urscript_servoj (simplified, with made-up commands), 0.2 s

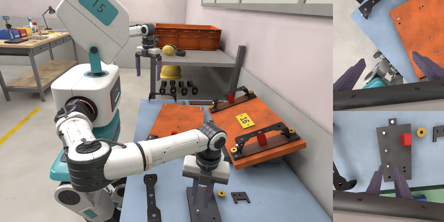R joints 115 63 -114 92 -79 89 -49, 473 -394 935, 0 -1 -100, 97 -25 0, 27. L joints 11 119 24 122 134 -101 100, 270 330 1109, 0 0 -100, 87 -50 0, 128. Torso joints 314. Base. Camera 328 -824 1497, 5 88 -47, 100 -3 4
right: servoj([2.0054, 1.0993, -1.9830, 1.6051, -1.3843, 1.5482, -0.8583])
right: rq_move(200)
left: servoj([0.1947, 2.0789, 0.4193, 2.1305, 2.3425, -1.7599, 1.7453])
left: rq_move(0)
set_torso([0.314])
set_base([0.000, 0.000, 0.0000])

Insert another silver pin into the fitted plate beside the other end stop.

right: servoj([1.9591, 1.1075, -1.9925, 1.6211, -1.4088, 1.4951, -0.8502])
set_base([0.000, 0.000, -0.0004])
